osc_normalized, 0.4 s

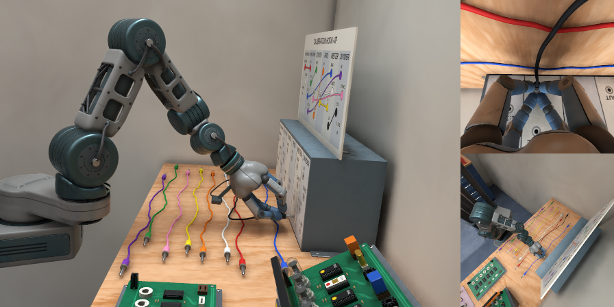R 643 -143 55, 70 -26 -67, 69 50 53, 9, tips 0 -19 156, 17 0 156, 0 10 152, -10 0 152. Base. Camera 87 -1054 447, 40 89 -23, 92 -39 6

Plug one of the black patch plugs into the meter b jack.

[0.086, -0.034, 0.001, -0.048, -0.120, 0.001, 1.00, 0.000, 0.068, -0.051, -0.094, 0.000, -0.090, 0.000, -0.092, -0.081, 0.093, 0.000, -0.080, -0.002, 0.000, 0.000]
